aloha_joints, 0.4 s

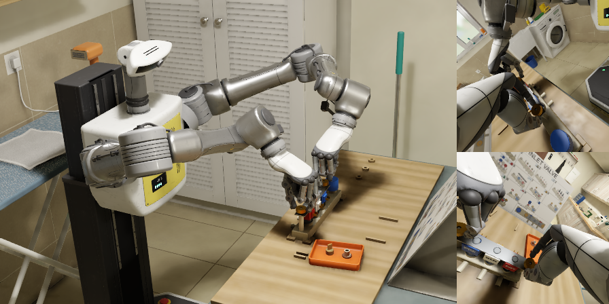R joints 110 59 -92 129 70 -79 104, 598 -97 108, 3 -1 -100, 99 -13 3, 16, tips 15 27 134, 17 70 135, 7 48 68, -11 47 60. L joints 99 56 -74 98 133 -65 -43, 598 58 108, -1 -2 -100, 21 98 -2, 15, tips 15 -29 134, 16 -71 136, 7 -49 67, -11 -47 60. Torso joints 534. Base. Camera 1184 -1476 954, -45 79 -42, 88 47 -6
[1.724, 0.972, -1.297, 1.702, 2.324, -1.138, -0.752, 0.15, 0.015, -0.029, 0.134, 0.016, -0.071, 0.136, 0.007, -0.049, 0.067, -0.011, -0.047, 0.060, 1.927, 1.034, -1.604, 2.251, 1.230, -1.385, 1.812, 0.15, 0.015, 0.027, 0.134, 0.017, 0.070, 0.135, 0.007, 0.048, 0.068, -0.011, 0.047, 0.060, 0.534, 0.000, 0.000, 0.000]

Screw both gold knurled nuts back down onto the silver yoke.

[2.027, 1.109, -1.758, 2.096, 1.721, -0.616, 0.434, 0.16, 0.015, -0.028, 0.134, 0.016, -0.074, 0.136, 0.007, -0.046, 0.076, -0.011, -0.044, 0.068, 1.819, 1.205, -1.536, 2.207, 1.382, -0.866, 0.885, 0.16, 0.015, 0.027, 0.135, 0.016, 0.073, 0.135, 0.007, 0.046, 0.076, -0.010, 0.044, 0.068, 0.534, 0.000, 0.000, 0.000]
